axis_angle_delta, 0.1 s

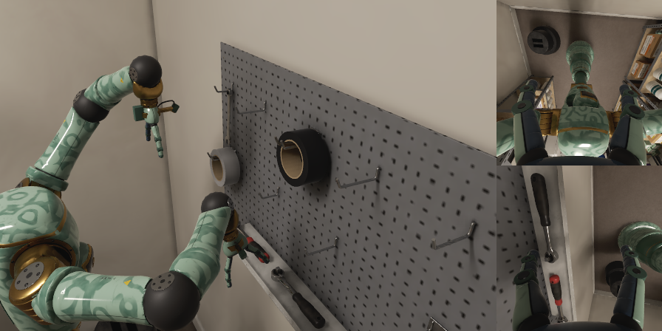R 414 -220 1268, 28 -26 -92, -96 0 -29, 83, tips 0 -49 96, 0 49 97. L 301 30 1499, 0 0 -100, 0 -100 0, 83, tips 0 50 96, 0 -49 97. Camera 92 -812 1896, 42 77 -47, 88 -48 0

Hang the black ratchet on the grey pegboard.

right position: 2.7 0.0 -1.2; gripper: 6.5; thumb: 0.0 1.2 0.0; index: 0.0 -1.2 0.0
left position: 0.0 0.0 0.0; rotation: -0.78 -0.63 0.01 0.1
